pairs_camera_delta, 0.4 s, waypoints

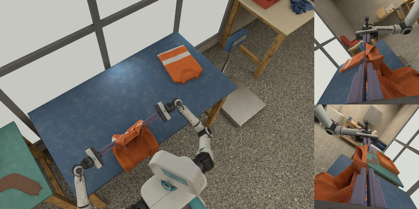R -83 123 1577, -84 52 -18, -52 -85 -3, 4. L -264 243 1503, 73 -52 45, 56 83 5, 4. Base. Camera 1684, 3 -49 -87

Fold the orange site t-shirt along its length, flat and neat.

R: position x=-20 y=-41 z=-11 rotation rx=-8.4 ry=+3.0 rz=+2.2 grip=-4 | L: position x=-21 y=-40 z=-11 rotation rx=-3.5 ry=+4.4 rz=-7.1 grip=+1
